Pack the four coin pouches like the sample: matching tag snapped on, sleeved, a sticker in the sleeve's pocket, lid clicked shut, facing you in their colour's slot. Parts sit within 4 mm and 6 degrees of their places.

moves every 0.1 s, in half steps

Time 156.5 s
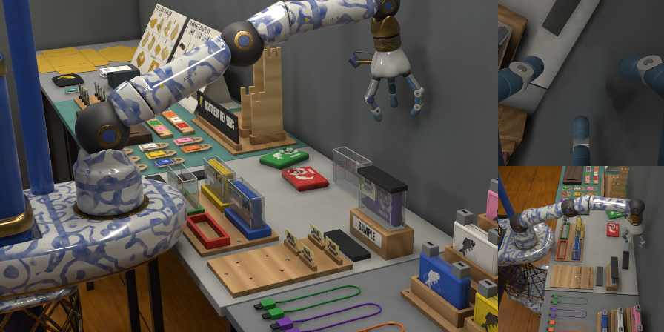C521 R575630676515599507590483541076t500454647i540523647m460523646e488584652

R498498500 B496543500
B496546499
B496548499
B495548500
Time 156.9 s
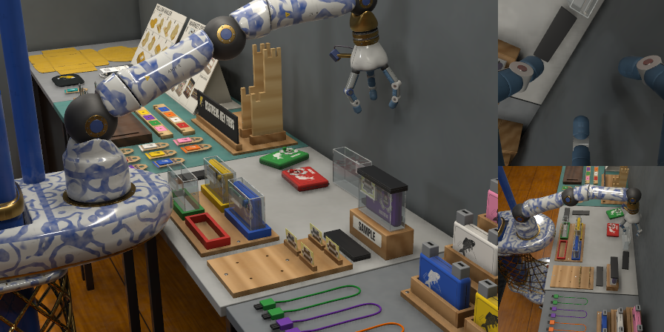C521 R566629694515599507590483541076t500454647i540523647m460523646e479584669

B495546500
B496541500
B497535500
B498529500
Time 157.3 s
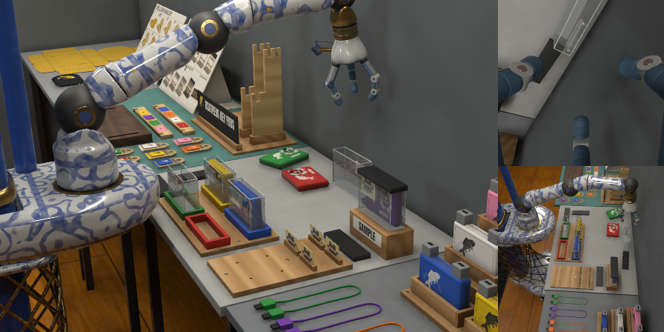C521 R556629710515599507590483541076t500454647i540523647m460523646e470584686

B498521500
B499512500
hold
hold
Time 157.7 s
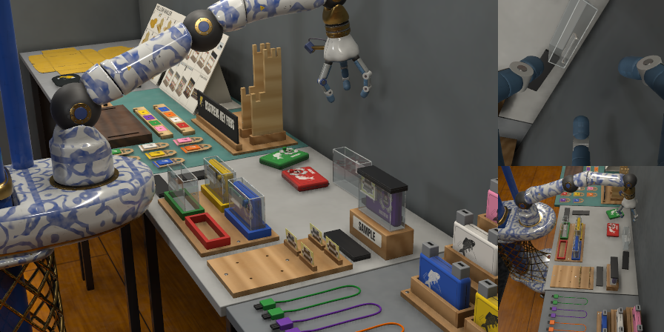C521 R554629716516599507590483541076t500454647i540523647m460523646e467584691

hold
hold
hold
hold
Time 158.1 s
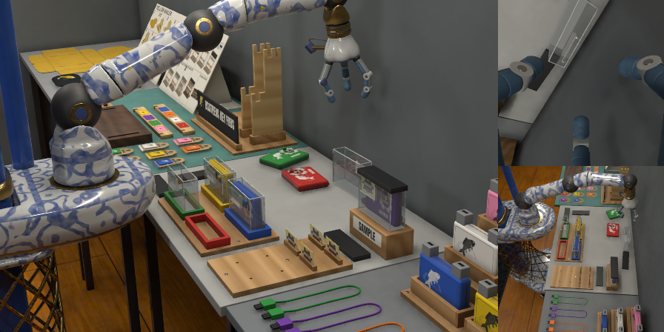C521 R554629716515599507590483541076t500454647i540523647m460523646e467584691

R504520501
R508542503
R511558504
R511568504
